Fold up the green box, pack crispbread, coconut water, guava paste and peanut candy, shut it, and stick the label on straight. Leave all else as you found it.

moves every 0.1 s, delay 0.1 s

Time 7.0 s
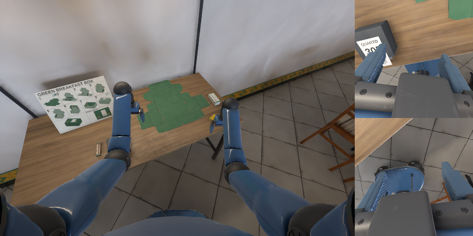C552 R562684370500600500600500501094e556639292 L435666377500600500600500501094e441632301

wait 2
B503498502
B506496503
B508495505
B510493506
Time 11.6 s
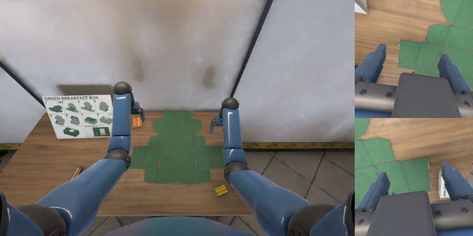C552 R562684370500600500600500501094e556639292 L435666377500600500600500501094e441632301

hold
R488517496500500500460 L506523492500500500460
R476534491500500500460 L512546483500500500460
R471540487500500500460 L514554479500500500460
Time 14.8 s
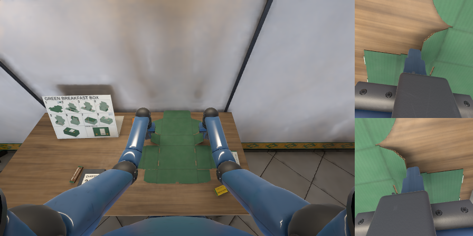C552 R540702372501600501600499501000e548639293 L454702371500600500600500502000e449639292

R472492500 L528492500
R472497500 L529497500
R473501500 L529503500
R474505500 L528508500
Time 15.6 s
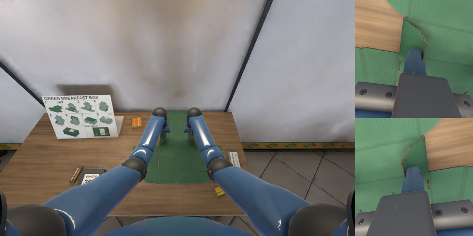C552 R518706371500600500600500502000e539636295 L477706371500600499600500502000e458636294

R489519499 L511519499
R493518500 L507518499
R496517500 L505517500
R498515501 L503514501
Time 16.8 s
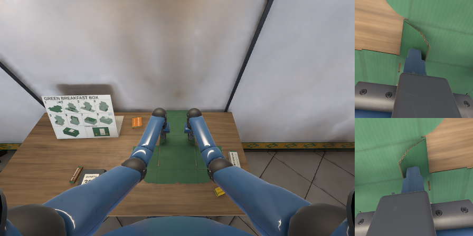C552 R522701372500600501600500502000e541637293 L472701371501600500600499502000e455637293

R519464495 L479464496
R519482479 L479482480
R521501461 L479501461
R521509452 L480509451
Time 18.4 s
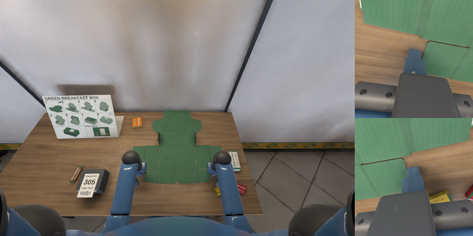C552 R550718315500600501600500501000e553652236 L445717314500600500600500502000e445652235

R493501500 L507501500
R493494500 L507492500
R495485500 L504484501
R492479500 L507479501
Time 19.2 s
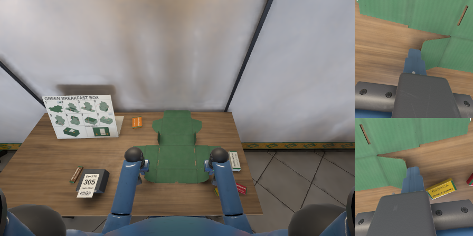C552 R543705315501600500600499500000e554652237 L452704315499600500600501501000e444652236

R474487501 L525487501
R472493500 L527492501
R471497501 L528497501
R473500501 L528502501
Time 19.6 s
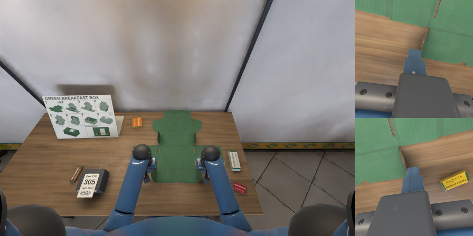C552 R531700315501600501600499501000e554653239 L464699315500600500600500502000e444653239

R474504501 L528507501
R475509501 L526513501
R477513501 L522517501
R481517500 L519518501
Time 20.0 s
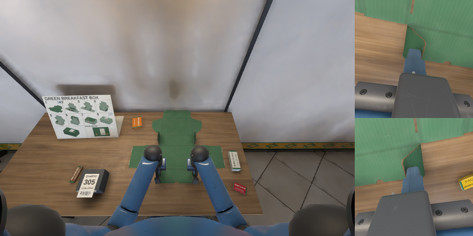C552 R520704315500600501600500501000e553653242 L474704315500600500600500501000e444653241

R485519500 L515519500
R490519500 L511519500
R493519500 L508518500
R496517500 L504517500
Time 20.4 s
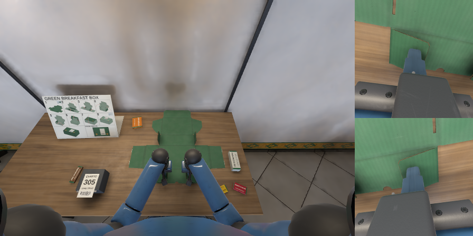C552 R515713315500600501600500501000e553653244 L480712315500600500600500501000e445653243

R498514500 L502515500
R499509500 L501508500
hold
hold
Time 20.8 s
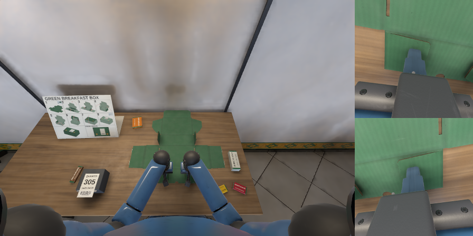C552 R514716316500600501600500501000e552653246 L480715316500600500600500501000e445653245

R508489499 L492488500
R516472499 L483471500
R519462500 L480461500
R520460499 L480460499
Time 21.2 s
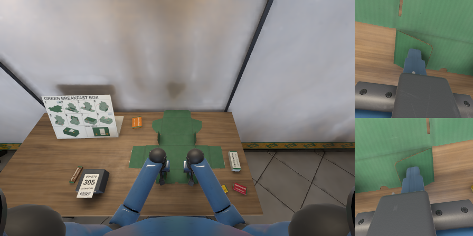C552 R520705315499600501600501501000e554653242 L475705315501600500600499501000e444653241

R520460498 L480460499
R518464496 L483464501500502501540
R512482480 L496483508500512501540
R505501463 L510503515500522500540
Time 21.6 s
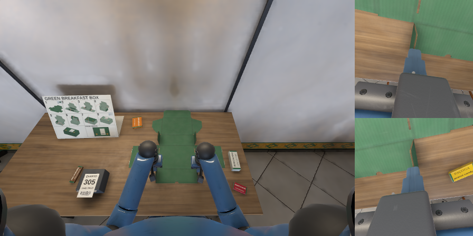C552 R527692311499600501600501501000e555653238 L469692316500600500600500493000e445653242

R502513460 L517510517500526500540
R501521467 L518511516500528500540
R501533482 L517511516500528500540
R500539495 L517511517500527500540
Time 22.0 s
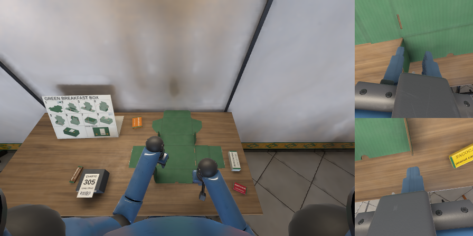C552 R528702298500600501600500501000e561650226 L476697324500600500588500453049e448652251

R500526501 L517511518500527500534
L517512518500527500500
R500500500500501500500 L517512517500527500500
R500500499 L517511516501527499500
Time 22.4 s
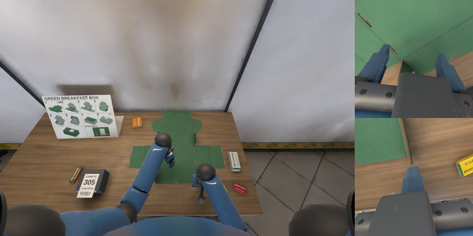C552 R528708297500600500600500500000e562650224 L484702331500600499561499421083e452651259

R500500499500500500500 L518510516501527499500
L518511517500527500500
L517511517500527500500
L515512516501525500500
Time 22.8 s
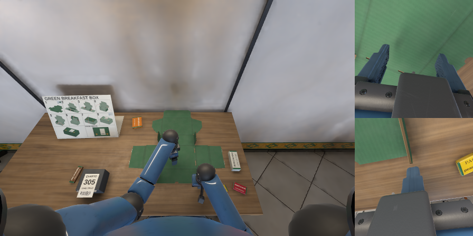C552 R528708298500600500600500500000e562650225 L492707339500600499523499403083e457649268

L512516512501520499500
L509520508500514499500
L505523504500507500500
R500500501 L501524501501502500500
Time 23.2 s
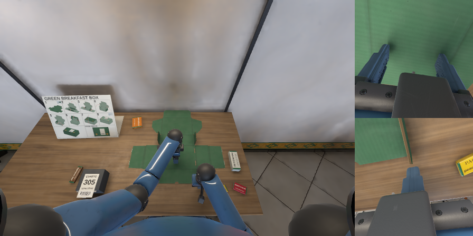C552 R528708297500600500600500500000e562650225 L496716343500600499501499400083e460646273

R500500506 L500516500
R500500499 L500502500499500500500
hold
L500500500500500500500
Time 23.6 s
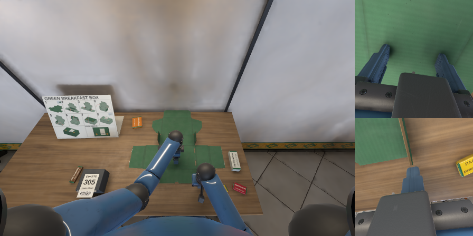C552 R528708297500600500600500500000e562650225 L496717343500600499501499400083e460646273

hold
hold
L500502500
R500499501 L500505500
R500499506 L500507499
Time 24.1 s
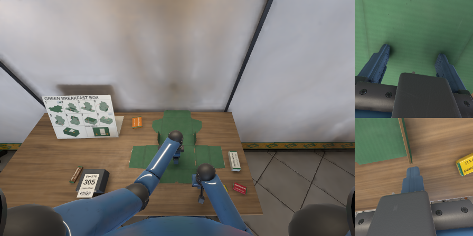C552 R528708298500600501600500500000e562650225 L496717344500600500501500400083e460646273

R499498512 L500509499500500500500
R499494513499500500500 L500510499
R500490512
R500487513
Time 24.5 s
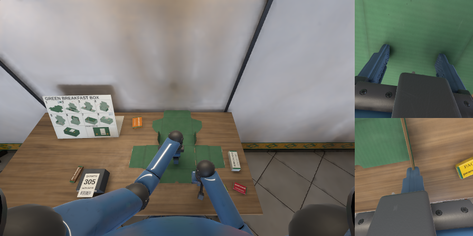C552 R528707302500600500600500500000e559651230 L496717344500600500501500400083e460646274

R500486515
R500486520
R500486523
R500488526
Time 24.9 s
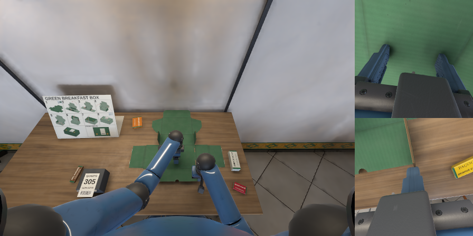C552 R528700308500600499600500500000e556652236 L496717345500600500501500400083e460646275

R499492527
R499496527
R500499528
R500503528
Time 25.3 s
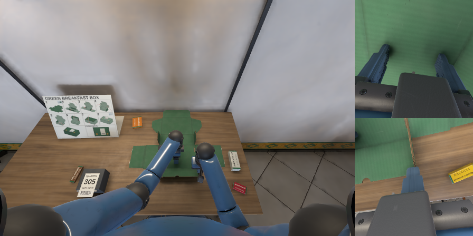C552 R527695318500600500600500500000e552653246 L496717345500600500501500400083e461646275

R500507528
R500510531
R500512531
R500510519
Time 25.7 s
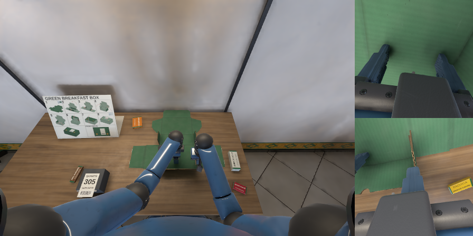C552 R527696330500600500600500500000e549652257 L496717345500600500501500400083e460646275

R500506507
hold
hold
R501488510503500500500
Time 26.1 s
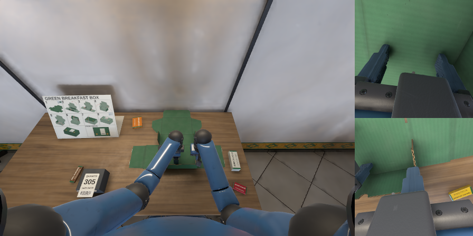C552 R527697333500600500600500500000e549652258 L496717345500600500501500400083e461646275

R501475521506500500500
R500481534505500500500
R501495542503500500500
R501502548502500500500
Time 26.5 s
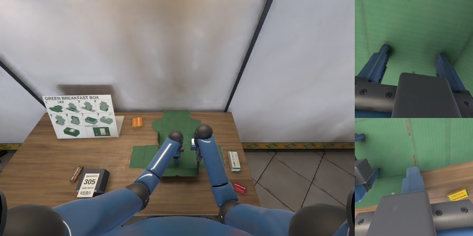C552 R527690344500600507600500500000e547650267 L496717344500600500501500400083e460646275

R501504550502500500500
R501504551503500500500
R501504551503500500500
R501504550503500500500
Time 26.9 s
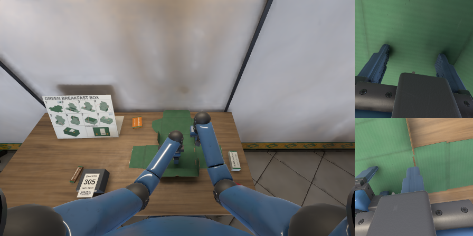C552 R527692365500600510600500500000e544643285 L496717344500600500501500400083e460646274

R501505549503500500500
R501511544
R500520536502500500500
R500532523
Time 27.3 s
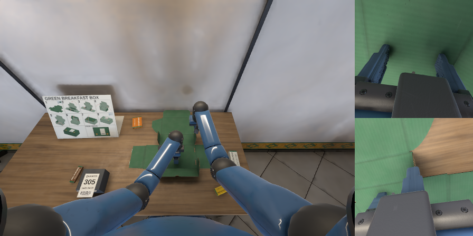C552 R528695385500599512600500500000e542633301 L496717344500600500501500400083e460646274

R500540511
R500528499
R500509490
R500497488502500500500
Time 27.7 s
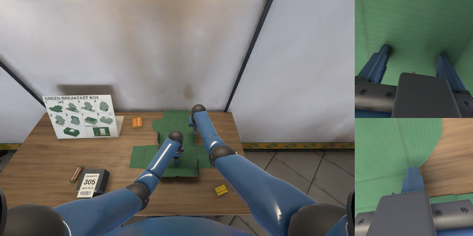C552 R528707388500599514600500500000e542631302 L496717344500600500501500400083e460646274

R500492489502500500500
R500491487502500500500
R499490485502500500500
R499491481501499500500
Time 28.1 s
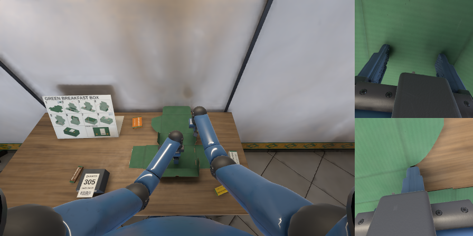C552 R528702384500598520600500500000e543638293 L496717344500600500501500400083e460646274

R500492478501499500500
R500494476502500500500
R500496476502500500500
R501499476501500500500
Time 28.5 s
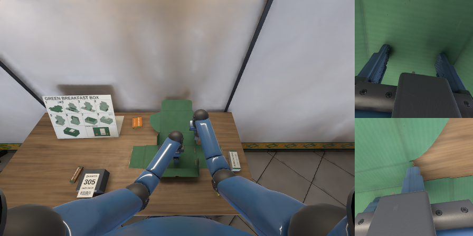C552 R527696376500597526600500501000e545645282 L496717344500600500501500400083e460646274

R501501475501500500500
R500504475502500500500
R500506477502500500500
R500509479502500500500
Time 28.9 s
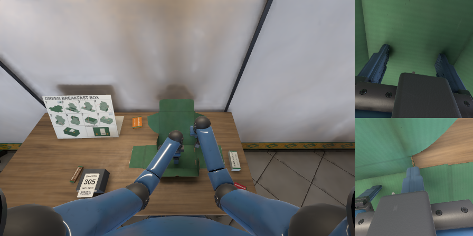C552 R527694366500595531600500501000e547649270 L496717344500600500501500400083e461646275

R500510481502500500500
R500511484501500500500
R500510489501500500500
R500508495
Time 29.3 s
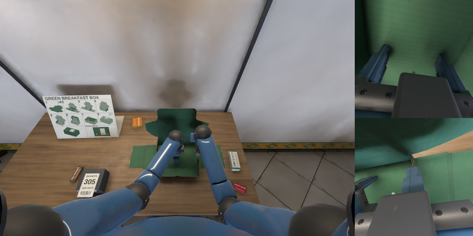C552 R527696358500594534600500500000e548651261 L496717345500600500501500400083e460646275

hold
R500505501
hold
L499506499
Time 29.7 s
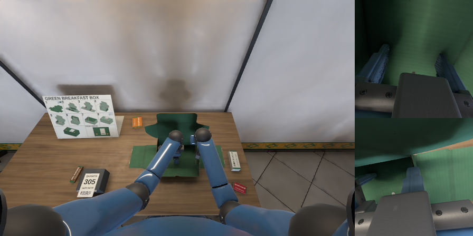C552 R527697357500594535600500500000e548651261 L496717344500600500501500400083e460646275

L497487498
L494466496
L492453496
L487455492
